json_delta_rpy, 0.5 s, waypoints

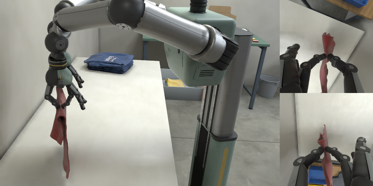R 590 -115 1137, -1 0 -100, -100 1 1, 0, tips 0 -15 143, 23 87 142, 0 3 146, -23 78 145. L 591 87 1137, 0 1 -100, 100 1 0, 0, tips 0 12 143, 23 -78 145, 0 -6 145, -23 -87 142. Base. Camera 548 1070 1625, -23 -88 -41, -97 23 5

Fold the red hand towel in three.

{"right": {"position": {"x": 39.4, "y": -0.5, "z": -2.7}, "rotation": {"roll": 0.0, "pitch": -0.2, "yaw": 0.0}, "thumb": {"thumb_x": 0.0, "thumb_y": 23.4, "thumb_z": -11.3}, "index": {"index_x": 0.0, "index_y": 3.0, "index_z": -2.1}, "middle": {"middle_x": 0.0, "middle_y": -36.9, "middle_z": -28.5}, "ring": {"ring_x": 0.0, "ring_y": -0.7, "ring_z": 0.1}}, "left": {"position": {"x": 40.0, "y": 0.4, "z": -2.5}, "rotation": {"roll": 0.0, "pitch": -0.2, "yaw": 0.0}, "thumb": {"thumb_x": 0.0, "thumb_y": -22.6, "thumb_z": -12.4}, "index": {"index_x": 0.0, "index_y": -0.1, "index_z": -0.1}, "middle": {"middle_x": 0.0, "middle_y": 33.9, "middle_z": -23.9}, "ring": {"ring_x": 0.0, "ring_y": -1.9, "ring_z": -1.3}}}
